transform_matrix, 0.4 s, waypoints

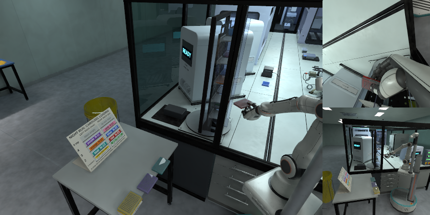R 601 -210 321, 94 -35 0, 0 -1 -100, 10, tips 21 49 176, 34 80 177, 9 81 177, -15 61 79, -31 59 72. Base. Camera -278 898 1094, 78 -34 -53, -40 -92 -1
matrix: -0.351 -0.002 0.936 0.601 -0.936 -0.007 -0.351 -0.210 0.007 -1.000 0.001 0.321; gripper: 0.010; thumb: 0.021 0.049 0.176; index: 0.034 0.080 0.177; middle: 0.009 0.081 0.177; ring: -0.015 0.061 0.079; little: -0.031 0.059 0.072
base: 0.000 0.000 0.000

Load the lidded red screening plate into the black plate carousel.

matrix: 0.127 -0.007 0.992 0.652 -0.992 0.003 0.127 -0.303 -0.004 -1.000 -0.007 0.374; gripper: 0.000; thumb: 0.024 0.074 0.167; index: 0.031 0.066 0.172; middle: 0.008 0.070 0.172; ring: -0.014 0.061 0.079
